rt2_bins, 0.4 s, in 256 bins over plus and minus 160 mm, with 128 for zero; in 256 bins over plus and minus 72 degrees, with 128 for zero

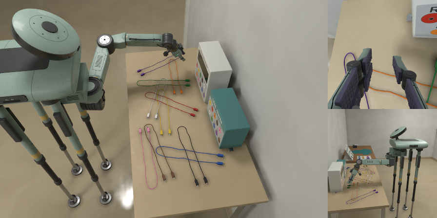R 793 405 140, 49 35 -80, 13 -93 -33, 34. Base. Camera 477 -896 1175, 9 63 -77, 99 -14 0

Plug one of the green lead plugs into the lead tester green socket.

0 131 68 87 102 149 106 182 128 128 128
